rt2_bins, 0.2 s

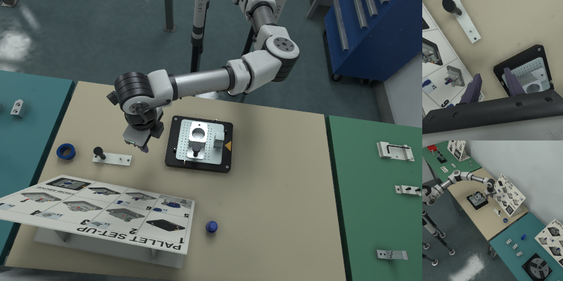R 777 -239 152, -1 0 -100, -96 28 1, 47. Base. Camera 1048 -114 777, -42 7 -90, -8 99 11

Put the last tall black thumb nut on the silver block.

0 129 114 123 128 127 157 146 128 128 128
